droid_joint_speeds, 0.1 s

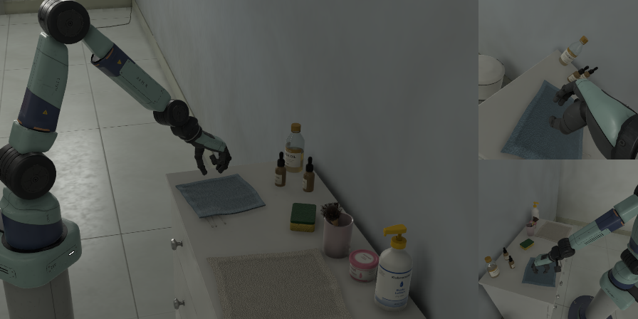R joints -69 22 -10 116 -16 3 23, 277 450 847, 2 3 -100, 59 80 3, 30, tips 15 24 124, 24 69 126, 6 69 126, -10 40 66, -21 39 59. Camera 1216 -1029 1788, -44 77 -46, 86 50 1

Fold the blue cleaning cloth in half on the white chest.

[-0.15, 0.12, -0.15, 0.06, 0.01, -0.17, 0.05, 0.68, 0.000, 0.000, 0.000, 0.000, 0.000, 0.000, 0.000, 0.000, 0.000, 0.000, 0.000, 0.000, 0.000, 0.000, 0.000]
